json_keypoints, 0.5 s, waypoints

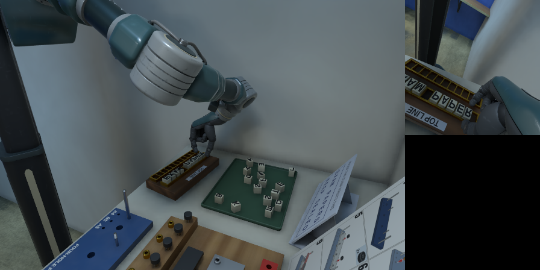R 360 -247 56, -15 -5 -99, -33 94 0, 16, tips 15 25 124, 15 69 126, 6 44 70, -10 40 64, -22 40 57. Base. Camera -39 -849 439, 51 76 -41, 82 -57 -2
{"arm": {"points": [378.3, -240.6, 174.9, 366.2, -263.8, 56.4, 354.4, -229.7, 56.4], "thumb": [14.9, 25.3, 124.4], "index": [15.1, 68.7, 125.8], "middle": [6.4, 44.0, 69.6], "ring": [-9.7, 39.6, 63.6], "little": [-21.9, 39.6, 56.9]}, "base": [0.0, 0.0, 0.000]}

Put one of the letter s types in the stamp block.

{"arm": {"points": [388.5, -341.9, 211.0, 391.9, -361.8, 91.4, 372.2, -332.1, 91.2], "thumb": [15.1, 24.6, 124.4], "index": [15.0, 68.2, 125.8], "middle": [6.4, 44.0, 73.5], "ring": [-9.8, 40.2, 65.5], "little": [-21.3, 39.6, 59.3]}, "base": [0.0, 0.1, 0.000]}
